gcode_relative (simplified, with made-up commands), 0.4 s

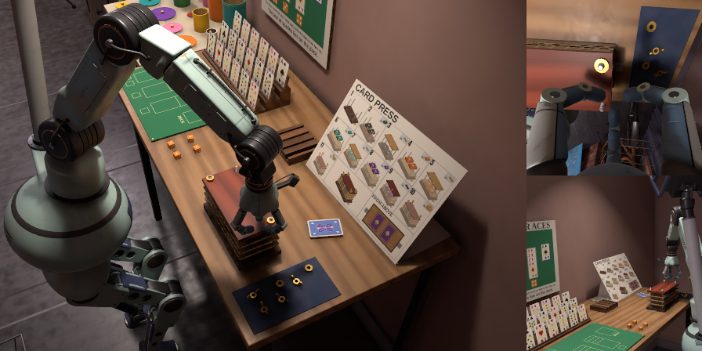R 285 -405 144, 0 2 -100, -46 -89 -1, 28, tips 0 -22 132, 19 11 132, -19 11 132. Base. Camera -50 -1092 1079, 32 63 -71, 89 -45 0

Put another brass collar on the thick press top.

G91 G1 X11.2 Y-68.7 Z-40.9 A0.0 B0.2 C-18.8 S27.5
